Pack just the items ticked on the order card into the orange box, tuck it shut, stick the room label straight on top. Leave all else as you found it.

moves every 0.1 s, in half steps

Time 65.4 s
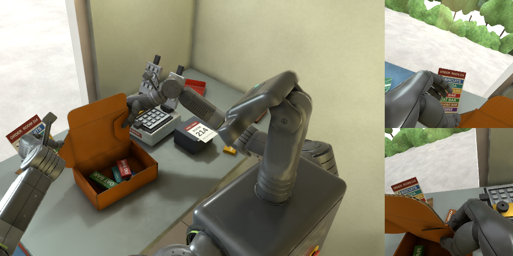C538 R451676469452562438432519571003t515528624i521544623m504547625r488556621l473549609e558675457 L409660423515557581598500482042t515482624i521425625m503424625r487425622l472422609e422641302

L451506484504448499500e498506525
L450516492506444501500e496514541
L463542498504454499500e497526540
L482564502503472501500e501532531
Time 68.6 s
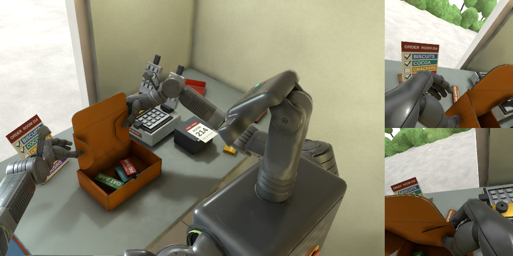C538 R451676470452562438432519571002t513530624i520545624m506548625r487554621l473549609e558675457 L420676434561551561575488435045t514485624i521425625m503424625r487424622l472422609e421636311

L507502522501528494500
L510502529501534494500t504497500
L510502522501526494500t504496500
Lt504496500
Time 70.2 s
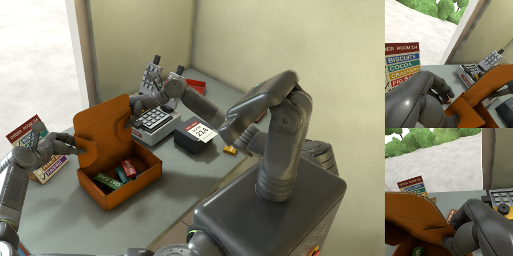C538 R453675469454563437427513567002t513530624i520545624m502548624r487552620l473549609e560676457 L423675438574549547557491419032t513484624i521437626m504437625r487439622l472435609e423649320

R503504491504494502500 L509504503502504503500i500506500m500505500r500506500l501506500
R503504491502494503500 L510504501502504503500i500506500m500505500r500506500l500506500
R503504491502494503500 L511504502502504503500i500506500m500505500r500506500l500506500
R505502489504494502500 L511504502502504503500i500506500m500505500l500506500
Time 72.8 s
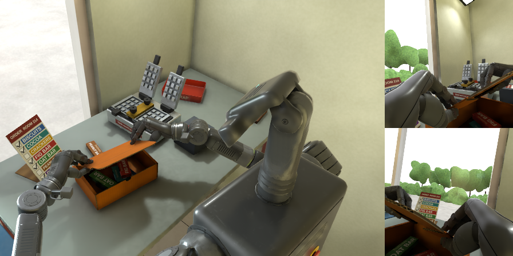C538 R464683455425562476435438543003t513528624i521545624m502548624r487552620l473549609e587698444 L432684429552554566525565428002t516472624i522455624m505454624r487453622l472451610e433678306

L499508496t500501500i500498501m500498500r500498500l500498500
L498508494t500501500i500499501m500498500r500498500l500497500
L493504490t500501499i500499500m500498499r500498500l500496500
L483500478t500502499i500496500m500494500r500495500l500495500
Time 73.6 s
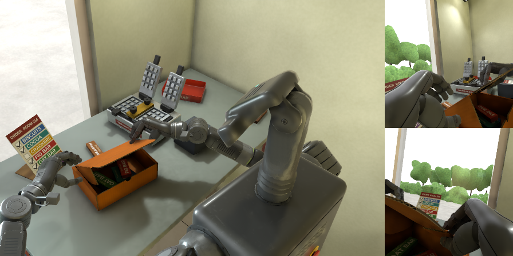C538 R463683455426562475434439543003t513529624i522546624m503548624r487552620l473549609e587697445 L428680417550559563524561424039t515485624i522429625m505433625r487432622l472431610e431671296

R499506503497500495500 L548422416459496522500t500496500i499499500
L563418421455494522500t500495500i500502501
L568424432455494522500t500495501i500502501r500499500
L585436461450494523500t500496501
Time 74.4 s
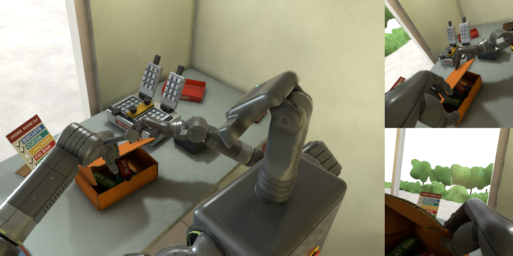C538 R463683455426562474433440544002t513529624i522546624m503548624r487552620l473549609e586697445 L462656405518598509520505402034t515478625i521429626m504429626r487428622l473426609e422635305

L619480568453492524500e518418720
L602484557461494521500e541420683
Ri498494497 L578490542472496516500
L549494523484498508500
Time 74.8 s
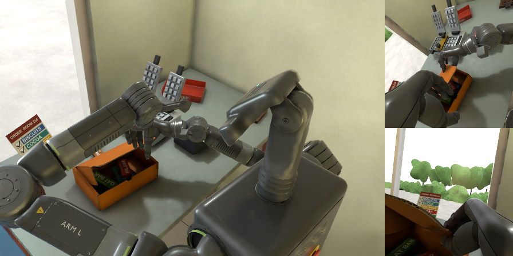C538 R463683456426562474433440544002t513530624i521546624m503548624r487552620l473549609e586696445 L479652414505599486525485404034t515478625i521429626m504429626r487428622l473426609e428620342

hold
L503502501498500501500
hold
hold
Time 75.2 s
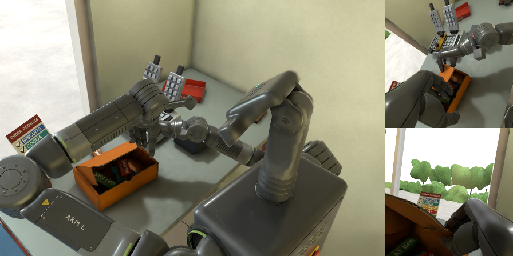C538 R463683456426562474433440544003t513530624i520547624m503548624r487552620l473549609e586696445 L482652415504599483525483405034t515478625i521429626m504429626r487428622l473426609e430618346

hold
hold
L499502498
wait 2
L500504500
Lt506497500i500494500m500499500
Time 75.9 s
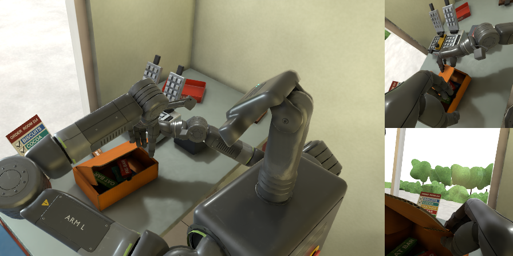C538 R463683456426562474433440544003t513530624i520547624m503548624r487552620l473549609e586696445 L481652415504599483525483405034t515478625i521429626m504429626r487428622l473426609e430618346

Lt531482496i502474499m500486503r500493501l499499500
Lt549462483i503451490m500462502r499478502l497490499
Lt546445467i505443479m500435488r497451493l493476495
Lt518438456i504454474m501435475r496439479l490463486
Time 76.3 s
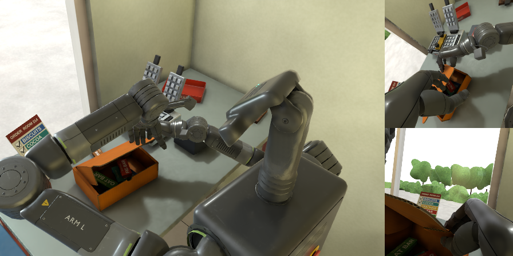C538 R463683456426562474433440544003t513530624i520547624m503548624r487552620l473549609e586696445 L481652415504599483525483405043t563445611i524383618m503391628r486405624l469416608e430618346

Lt490450462i503475480m501457475r496452476l491463479
Lt485471478i501490490r498475482
Lt493492494i500496495m500493494r499491491
Lt496498500i500498498r500496496l499495495
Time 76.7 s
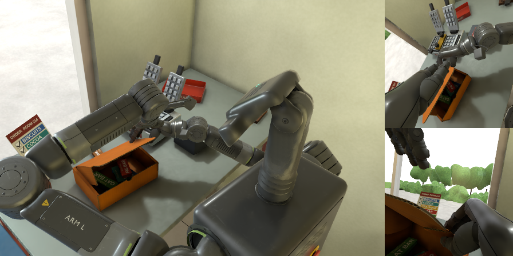C538 R463683456426562474433440544003t513530624i520547624m503548624r487552620l473549609e586696445 L481652415504599483525483405028t558397575i527358599m504349604r483358600l461380588e430618346

L504518499500498500500t497499500m500499499
L510544501500496500500t497498499m500499498
L516568499500494500500t499499499
L519576497502492499500m500497497
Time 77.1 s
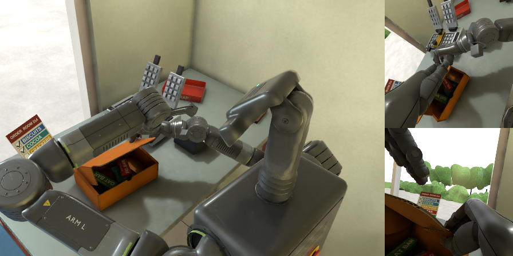C538 R463683456426562474433440544003t513530624i520547624m503548624r487552620l473549609e586696445 L483659415504599483527483405028t556396574i527357597m504348604r483355597l460377585e430622347

L521572489506494501500
L521560484511496502500
L517550482515498505500m500499498
L512552485515500505500i500501501m500500499
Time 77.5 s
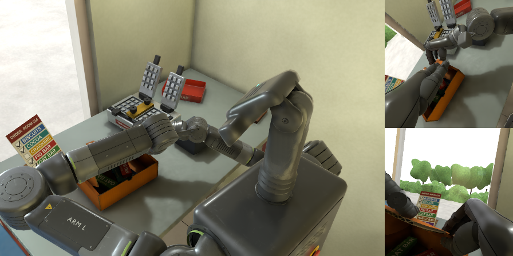C538 R463683456427563474433440544003t512529624i520546624m503549624r487552620l473549609e586697445 L487672413503600491531490405031t556396574i527355595m504346601r483355597l460377585e429628347

L506554491513500506500m500501500e493528493
L503556493513500506500m500502502e497530495
Rt499523492i500496499 L499558498512500504500i500504504m500502502e495534492
L493560504512500504500i499504505m500502502
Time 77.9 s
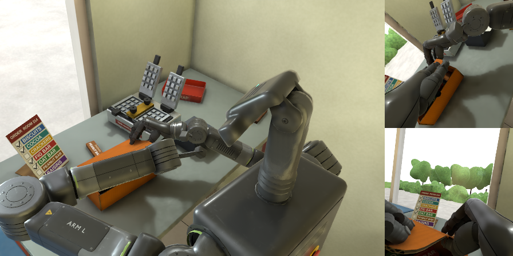C538 R463684456426562475434440544004t511529624i520546624m503549625r487552620l473549609e586697444 L488681413499600503530503405032t556396574i528354594m505344598r483355597l460377585e428634346

L487558509509500503500i499504505
Rt501523492i500495498m503486492 L481554515507498503500i498503504m499502503
L475548524503498501500i499500500m498502503r498501501
L469538530i500499498m497501503
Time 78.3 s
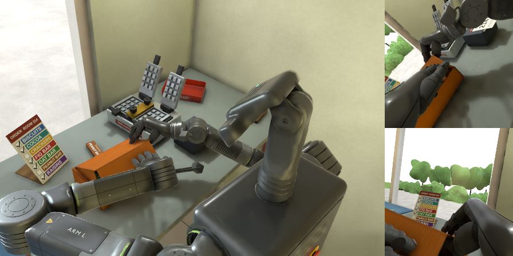C538 R463684456426562475434439544003t510530624i520546624m503550625r487552620l473549609e586697445 L485690415496599512530513405029t556396574i526358599m506345599r484355597l460377585e427642344

R504502492502500499500 L475530524m497503505r497500499
R507506488504498502500 L488524510
R507514486508498504500t501522492i499493497 L499524498m499501501r497501501
R510520486510498508500 L501526494i500499500m500498497
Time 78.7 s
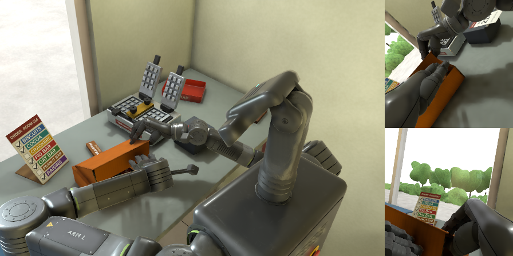C538 R463684455424561477436436542003t511530624i520547624m503549625r487552620l473549609e588697444 L483695418496599512530512405028t556396574i527357597m503348604r484355597l460377585e427645343

R510524486511498510500 L503530493m501498497r497501501
R510526486514500510500 L503528493r497500500e504512502
R510526489513500508500 L502526496e502506503
R508526490509498506500t501522492m502488493 L501522497m500497497
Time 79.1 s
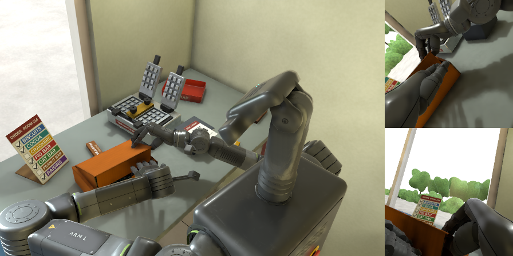C538 R465687454419556483442427536003t511530624i520547624m503550625r487552620l473549609e592699442 L485700416497599511530511405028t556396574i527356597m504349605r483357599l460377585e427648343

R506522494504498502500 L506514491r497498498
R504516495 L516502480r497498497
L504482473497504499500r497498497
L478464474496512501500m500498497
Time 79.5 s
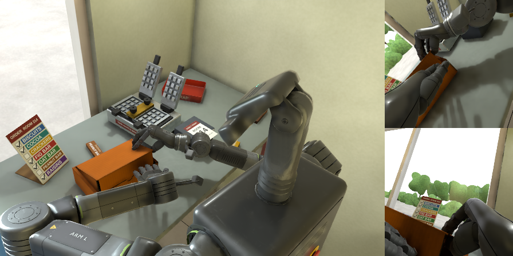C538 R466688453417554484444424534003t512530624i520547624m506550625r487552620l473549609e594698442 L487700412497599510529510405030t556396574i527356597m504346602r480355597l460377585e427648343

L450450475494520499500m500499499r501500500
L437442477494526499500m500501500r502500501
Rt502521492 L428438478494528499500r502500501e478432397
L423438481493528500500r500499499
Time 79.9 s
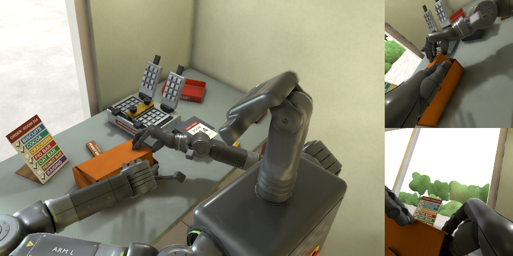C538 R466688453417554484444424534003t512530624i520547625m506550625r487552620l473549609e594698443 L475689407498600506513506401029t556396574i527356597m504347602r482355598l460377585e422637325

L419454493492528498500
L417476512490530499500
L412498529490530499500
L412512537489530502500
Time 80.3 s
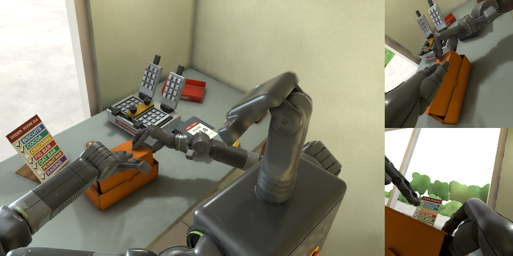C538 R466688453417554484444424534003t512530623i520547624m506550625r487552620l473549609e594698443 L459683409500600500492500400029t556396574i527356597m504347602r483355598l460377585e421631314

L411518539489528502500
L414520540489528502500
L431528533491524501500
L457538521494516502500e503512529
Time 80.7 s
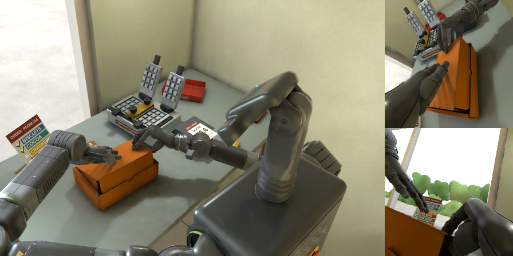C538 R466688453417554484444424534003t512530623i520547624m506550625r487552620l473549609e594698443 L443686415499600493476493403029t556396574i527356597m504347602r483355598l460377585e421634320

L479544509497508502500
R502512499501500497500t503522493 L494540502
L500532500
Li500499499
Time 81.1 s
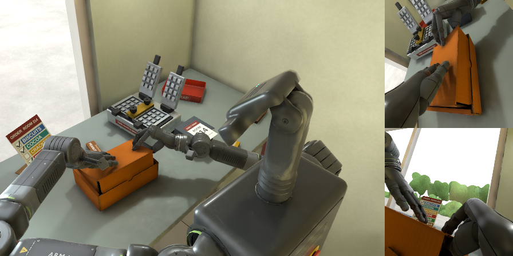C538 R466689453417554484444424534003t512530624i520547624m506550625r487552620l473549609e594698442 L439694417498600492471492405030t556396574i527355596m504347602r483355598l460377585e422636322

R500508500 Li500500499
hold
Li500502502
Rt502516495i500495498m499491495 L502508499i500501501m500500501
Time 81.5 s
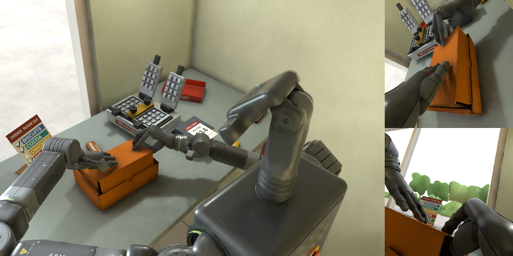C538 R466689453417554484444424534003t512530624i520547624m506550625r487552620l473549609e594698443 L439694417498600493471493405029t556396574i527356596m504347601r483355598l460377585e422637322

Rt501505499i500499500m500497499 L502512499i500502502
Rt500499500i500501500m500501500r500501500l500501500 L501516497i500501500
R503506501t501499500i500502500m501501500r500502500l500502500 Li500502501
R504502502t500499499i500505501m501502500r500503500l500503500 Li500500499
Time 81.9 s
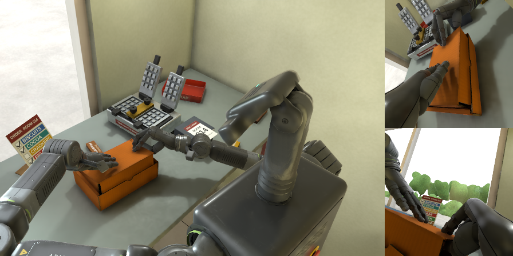C538 R466690453418554484444425534008t511525624i520546624m506551625r487553620l473550609e594698443 L439695418498600493471493405029t556396574i527357597m504346602r483355598l460377585e422637322

Rt501500499i500505501m501503500r500503500l500503500 Li500501500
R508500504t502498500i500510501m501509501r500507501l500506500 Li499500498
R519498511t503494500i500523500m499513500r500510501l500518500 Li499500498m500500499
R534496519t504495500i500523500m498514500r500511501 Li499499496
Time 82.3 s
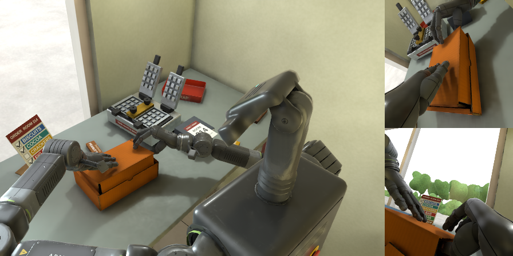C538 R468689454418555484443425534026t513519624i520560625m506561625r487562621l473562610e596696444 L439695418498600493470493405030t556396574i528356596m505346601r483355598l460377585e422637322

R543494525t504497500i501515500r500508501 Li499498496m500501500
R549490528i501504501l500505500 Li499498495m500501501
R557474529502502499500t501502500r500502500 Li499501499
R569460529504508499500t499504500 L502504499i499501500m500501502
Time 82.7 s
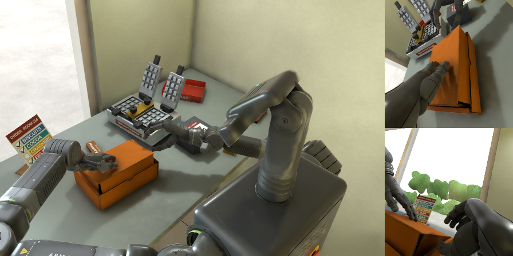C538 R479685460418555485443425534035t516518624i521569626m504568625r487568621l473571610e607687450 L439695417498600492471492405031t556396574i527355592m505345599r483355598l460377585e422637322

R593472525512520497500t499505500r500501500e576518448 L504510495i500500501
R616490527518532495500t499505500 L506516494
R631502532523540495500t500504500 L507520493i500502505m500503504
R635504534524542496500 L506522494m500504505
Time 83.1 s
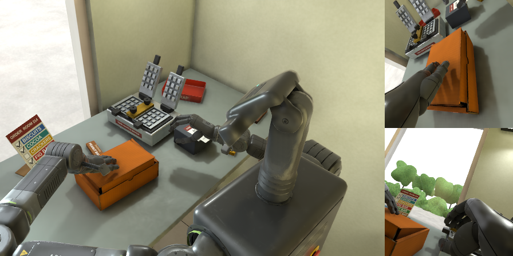C538 R502682467419558511449422536029t515524624i521568626m504568625r487569622l473571610e623693435 L440697417498600493471492405032t556396574i526355594m504344598r483355598l460377585e422638322

R635506534526542495500 L504522495m501505506
R633506532524542494500 L504522495m501505506
R629506533523542495500 Lm501506507
R623506531523540495500
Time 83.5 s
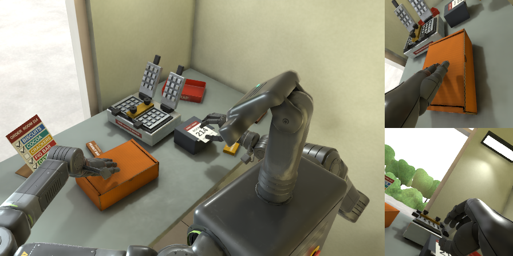C538 R529682475428556542457417536028t515525624i521568626m504568625r487569622l473571610e637695410 L440700416498600493471493405030t556396574i526356597m503344599r483355598l460377585e422639321

R601506527519532497500 Lm501506507
R571506518512522497500 Lm502507508
R538506511506514498500
R513504506 Lm502507508
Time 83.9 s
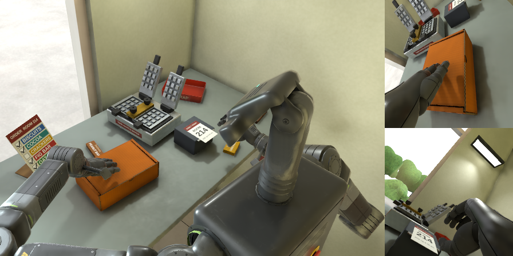C538 R542683479436553556460415535028t515525624i521568626m504568625r487569622l473571610e642695396 L440700416498600493471493405030t556396574i526356597m504345600r483355598l460377585e422639321

Lm502508508
hold
Lm502508509
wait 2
R496504501
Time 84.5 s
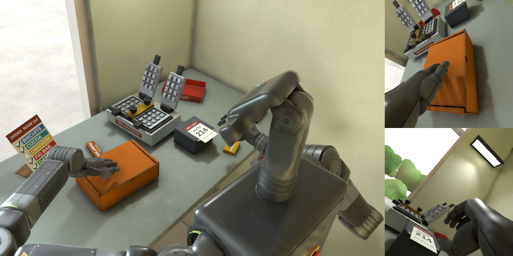C538 R542683479436553556460415535028t515525624i521568626m504568625r487569622l473571610e641695396 L440700416498600494471494405030t556396574i526356597m504346601r483355598l460377585e422639321

hold
Lm502507507
hold
hold
R488526503 L499490496m501508508
